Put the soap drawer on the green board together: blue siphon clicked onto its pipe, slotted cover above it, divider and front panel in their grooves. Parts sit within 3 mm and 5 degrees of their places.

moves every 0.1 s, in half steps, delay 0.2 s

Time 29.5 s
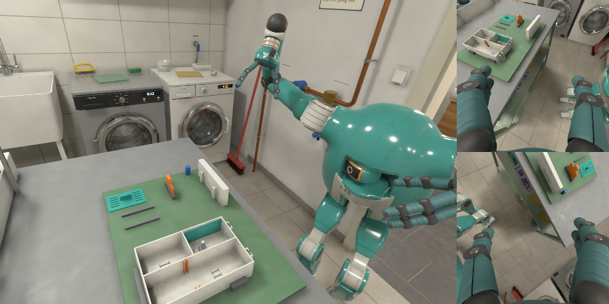C530 R533566471479590462403476498126t500425646i512574647m488574647e556572538 L590578341434559547560504580126t500575645i512426647m488426647e685592310

hold
R500494500e505492503 L500494500
R501480502e515476508 L501478502e493488503
R503464503498500501500e520460511 L501460502498500501500e488478506
R501450502e516446510 L501446502e488464507
R501442502e512438509 L501440502e490452508
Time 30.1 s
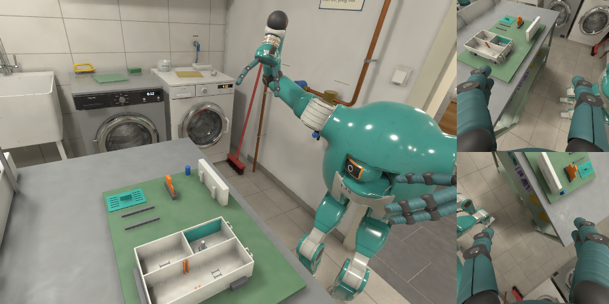C530 R533561471478589461403475498126t500425646i512574647m488574647e559567539 L590573341434558547560505580126t500575645i512426647m488426647e683590310

R502448500e512440509 L502448500500500500500e496454509
R500456500e514446511 L500456500e502456511
R500462500e515448514 L500460500e504458511
R498462500e517444514 L498464500e503460513
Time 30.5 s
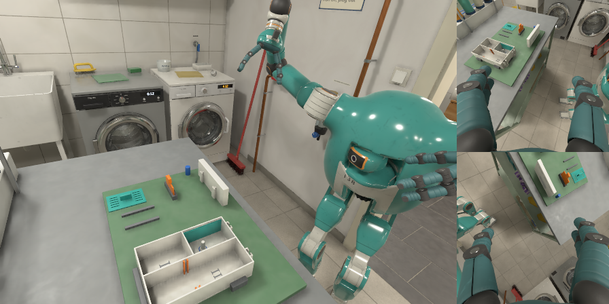C530 R534550472478589461403475498126t500425646i512574647m488574647e561554541 L590561342433558546560506580126t500575645i512426647m488426647e682579312

R497472497e523444518 L499476498e507468516
R495490495502500499500e521456515 L497496495502500499500e505484514
R497502495e513480507 L497508495
hold
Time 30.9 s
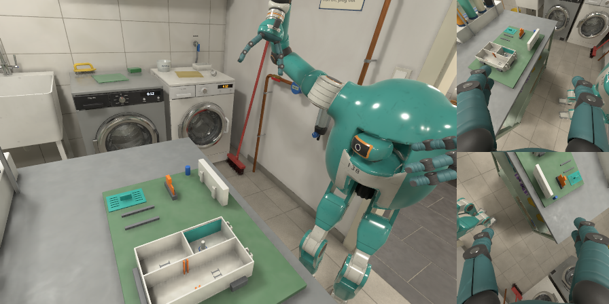C530 R533544471479590461403476498126t500425646i512574647m488574647e565542545 L590555341433558547560505580126t500575645i512426647m488426647e683572315

hold
hold
hold
B504498496
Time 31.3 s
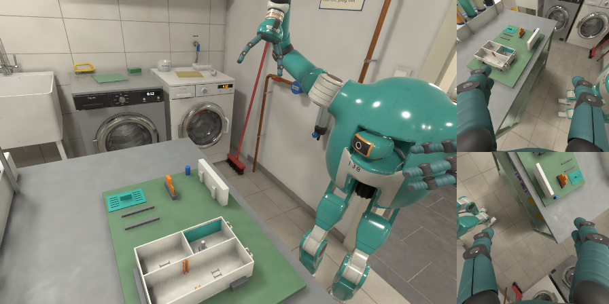C530 R533544471479590462403476497126t500425646i512574647m488574647e566542545 L590557341434558547560504580126t500575645i512426647m488426647e683573315

B514494487
L496500499500500498500 B527489476
L491504496 B538484466
B547480458
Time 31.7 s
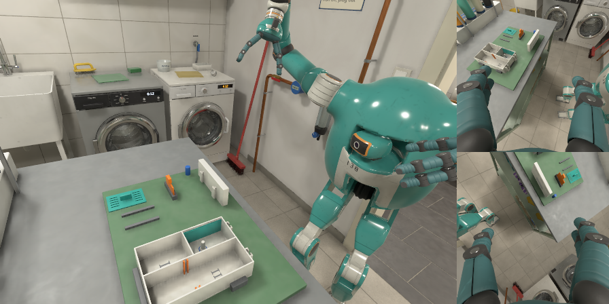C530 R530544473477590462403475501126t500425646i512574647m488574647e564542545 L582556341435558549563505577126t500575645i512426647m488426647e673573312

B553477452
B557475448
B557475448
B554476451
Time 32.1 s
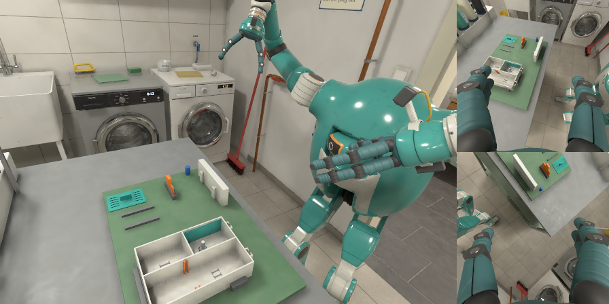C530 R511544480472590466404476515126t500425646i512574647m488574647e556542546 L544557342443559558573504568126t500575645i512426647m488426647e631573300

B548479456
B540483463
B529487473
B517492484
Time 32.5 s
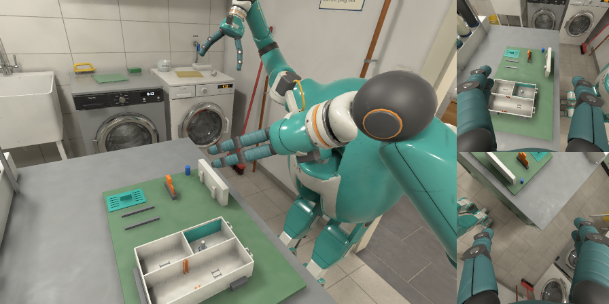C530 R495544489468590470407476528126t500425646i512574647m488574647e549542549 L509557348452559565582503557126t500575645i512426647m488426647e590573294

hold
hold
hold
hold
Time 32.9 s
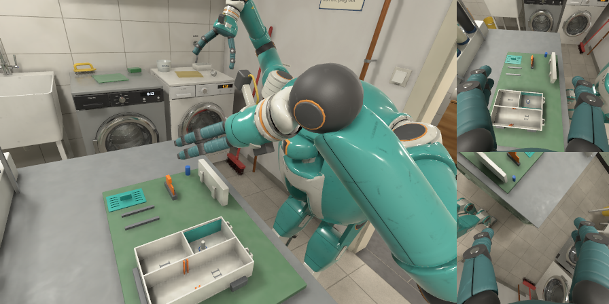C530 R492544491467590471408476530126t500425646i512574647m488574647e548542550 L502557350454559567584504555126t500575645i512426647m488426647e581573294

hold
hold
hold
hold
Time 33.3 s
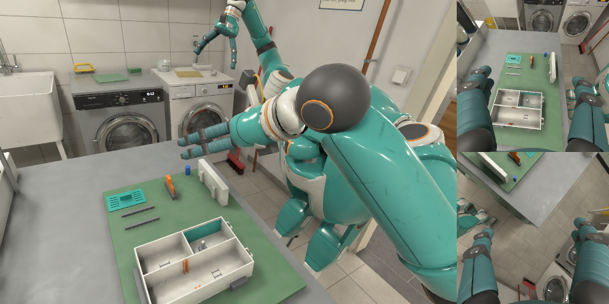C530 R492544491467590471408476530126t500425646i512574647m488574647e548542550 L502557350454559566584504555126t500575645i512426647m488426647e582573294

L500500500 E512507
E539523
E572542
E597556
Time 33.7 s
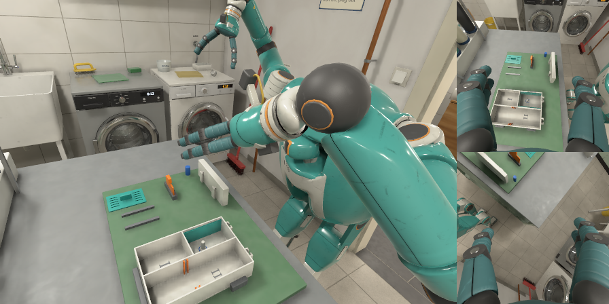C530 R493544491467590471408476530126t500425646i512574647m488574647e548542550 L502557350454559566584504555126t500575645i512426647m488426647e582573294

E603560
E588552
E557534
hold
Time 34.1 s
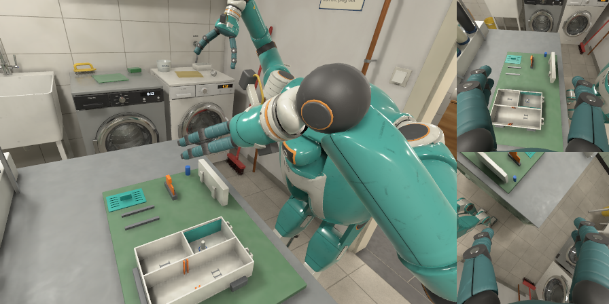C530 R493544491467590471408476530126t500425646i512574647m488574647e548542550 L503557350454559566584504555126t500575645i512426647m488426647e582573294

hold
hold
hold
hold
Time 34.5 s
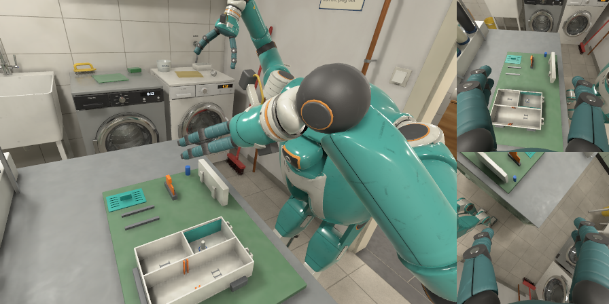C530 R493544491467590471408476530126t500425646i512574647m488574647e548542550 L503557350454559566584504555126t500575645i512426647m488426647e582573294

hold
R497514488503496499500t500504500i500496500m500496500 L505500489
R491530472505490498500t500512500i500488500m500488500 L514500476
R484552450510482498500 L525500457
R480570431512476497500t500510499i500489499m500489499 L532500442
R476582420516472494500t500507499i500490499m500490499 L537500431
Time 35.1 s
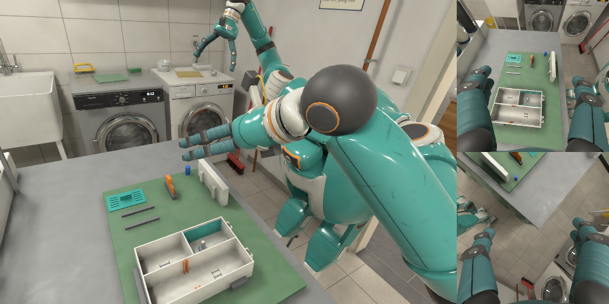C530 R491549487469591472406476525116t500432646i512566647m488566647e545541549 L505557346454559566584504555126t500575645i512426647m488426647e585573293

R475588417516472494500t500506500i500489500m500489500 L542500427
R474590415513470495500t500506500i500488500m500488500 L542500427
R476588415513470495500t500506500i500487500m500487500 L540500430
R476588415515470496500t500507500i500488500m500488500 L533500440
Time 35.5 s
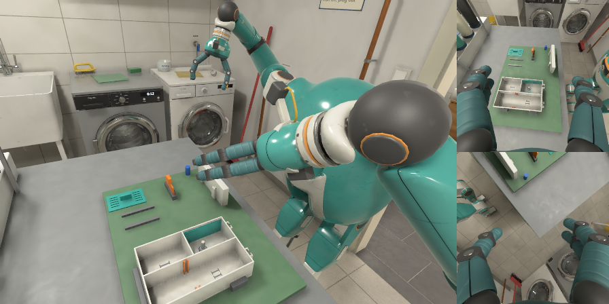C530 R487567470478595477402478502095t500442645i512553646m488553646e529537544 L513557331453559566583504555126t500575645i512426647m488426647e596574290

R474588415516472494500t500508500i500488500m500488500 L527500453
R474588415516472494500t500509500i500488500m500488500 L518500467
R476588415515470496500t500509500i500488500m500488500 L511500477
R477588418515470496500t500509500i500489500m500489500e399536409 L505500489
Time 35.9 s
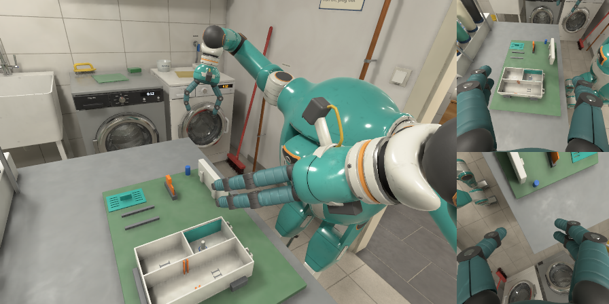C530 R481586452487598485404484478072t500450646i512539647m488539647e503539530 L520557319453558566583504555126t500575645i512426647m488426647e601573289

R478588421515472496500t500509500i500495500m500495500
R481580433510478498500t500512500i500496500m500496500
R488570452507484499500t500512500
R493550472504490500500t500502500i500497500m500497500
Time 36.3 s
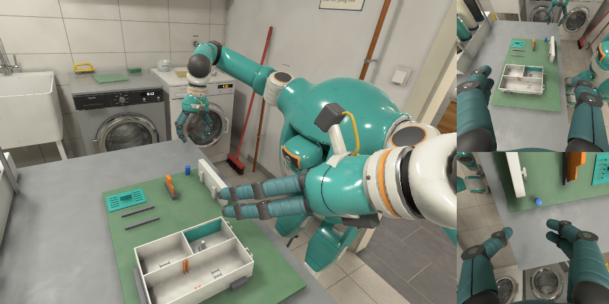C530 R477606434493600494411491456051t500460646i512529647m488529647e484548511 L521557317454559566583504555126t500575645i512426647m488426647e602573289

R497534488t500508498i500491498m500491498
R499516497t500502500i500499500m500499500
R500506500500500500500t500510498i500495499m500495499
Rt500501501i500504501m500504501
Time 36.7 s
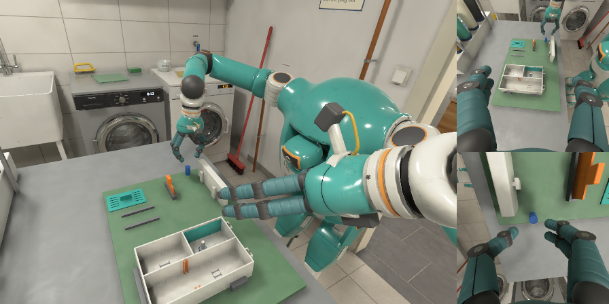C530 R475616429494600497413493451037t500469645i512524646m488524646e480552506 L521557317454559566583504555126t500575645i512426647m488426647e602573289

hold
hold
hold
hold
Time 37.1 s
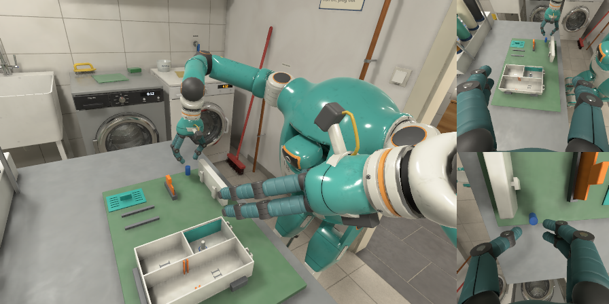C530 R475616429494600497413493451036t500472645i512526646m488526646e480552506 L521557317454559566583504555126t500575645i512426647m488426647e602573289

R502512496t500505500i500495500m500495500
R503526495
R501534494t500505500i500495500m500495500
R500534496t500505500i500495500m500495500
R501526498500498500500t500505500i500495500m500495500
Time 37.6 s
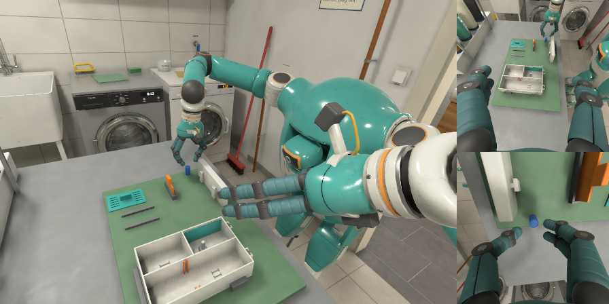C530 R475619428494600497413493451030t500476646i512523647m488523647e479555504 L521557317454559566583504555126t500575645i512426647m488426647e602573289

R501516498t500505500i500495500m500495500
Rt500505500i500495500m500495500
R500502500t500505500i500495500m500495500
Rt500505500i500495500m500495500
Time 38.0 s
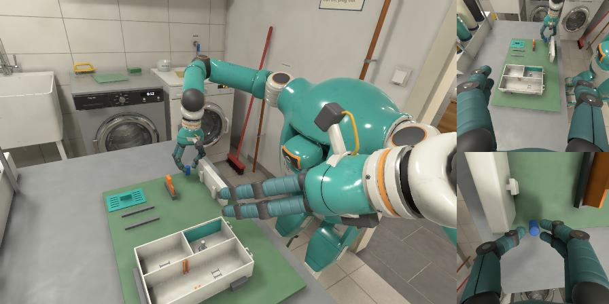C530 R476624428494600497414493450019t500481646i512518647m488518647e479557504 L521557317454559566584504555126t500575645i512426647m488426647e602573289

Rt500505500i500495500m500495500
Rt500505500i500495500m500495500
Rt500500499i500495500m500500499
Rt500504498i500497498m500497498
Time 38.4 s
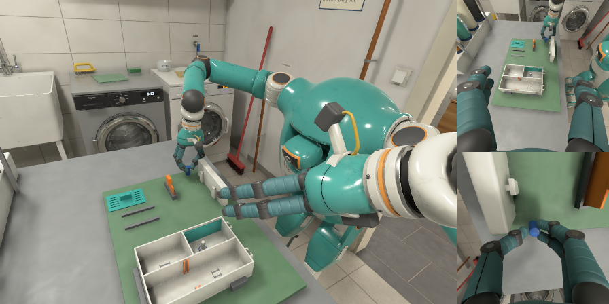C530 R476624428494600496414493450010t500486646i512513647m488513647e479557504 L521557317454559566584504555126t500575645i512426647m488426647e602573289

R500498500t500509496i500494497m500493497
R500482500t500513495i500493497m500491497
R501458498t500510496i500494498m500493498
R503430490
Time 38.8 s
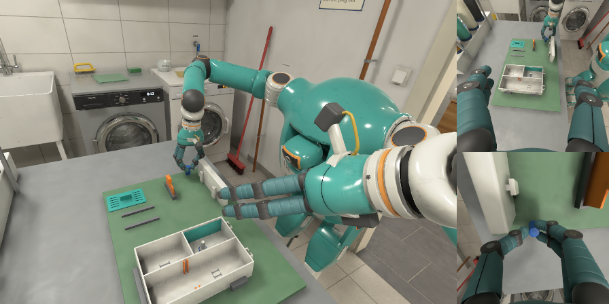C530 R476624428494600497414493450008t500487645i512511646m488512646e479556504 L521557317454559566583504555126t500575645i512426647m488426647e602573289

R507410477e497462479
R514414451i500494497m500492497e487468454
R520432425e477480423
R525462406e474490401
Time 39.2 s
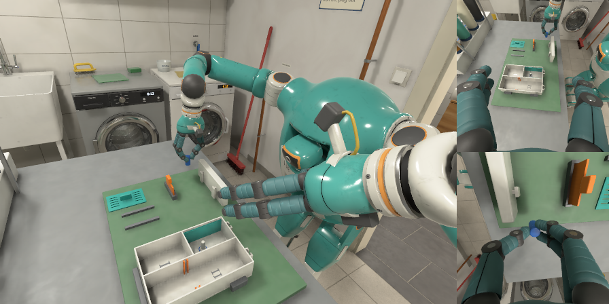C530 R477608424494600496414493450007t500488645i512511647m488513647e478549499 L521557317454559566584504555126t500575645i512426647m488426647e602573289

R528490396e477502391
R529506394e485506388
R527512393
R527512393
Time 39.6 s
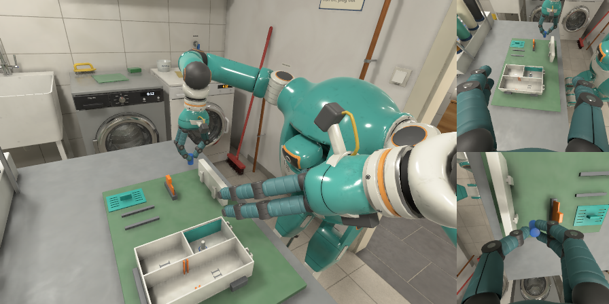C530 R482601404494600497414493450007t500488645i512511646m488513647e473549476 L521557317454559566584504555126t500575645i512426647m488426647e602573289

R529514394
R529512394t500510496i500492498m500491497
R529514394t500511495i500492497m500490496
R529516394t500512495i500491497
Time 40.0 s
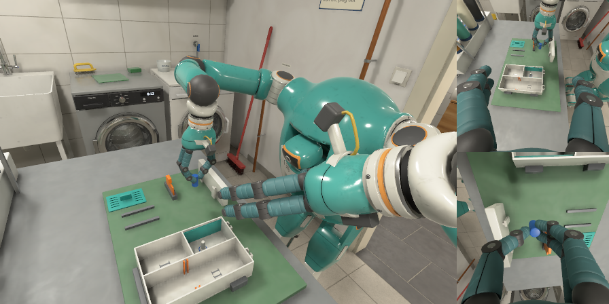C530 R488604380494600497414493450007t500488645i512511646m488513647e475551452 L521557317454559566584504555126t500575645i512426647m488426647e602573289

R528520396m500490496
R524528409
R519532427
R512532457
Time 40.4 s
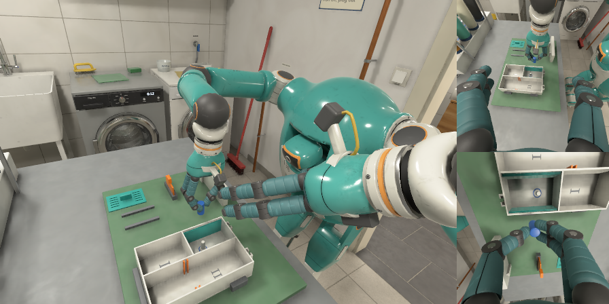C530 R494608358494600497414494450006t500488645i512511646m488512646e484554430 L521557317454559566584504555126t500575645i512426647m488426647e602573289

R504530482
R500518496
hold
R500500500
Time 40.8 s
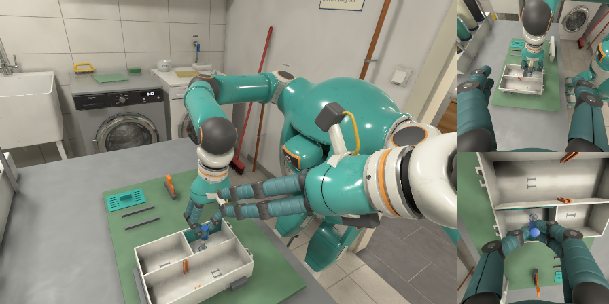C530 R496615349494600497414493450006t500488645i512511646m488512646e487557425 L521557317454559566584504555126t500575645i512426647m488426647e602573289

hold
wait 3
R500502500
R497506501501500503500
R497510501
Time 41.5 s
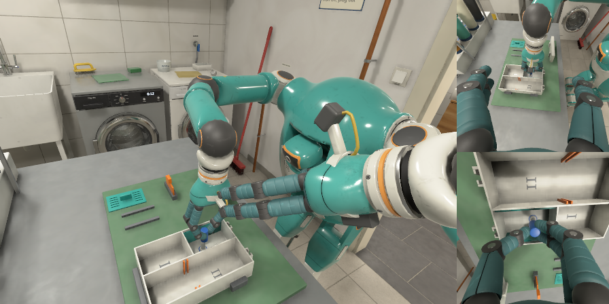C530 R496615349494600496414493450006t500488645i512511646m488512646e487557425 L521557317454559566583504555126t500575645i512426647m488426647e602573289

R498510499499500502500
R500512500
R500512500
R500508500
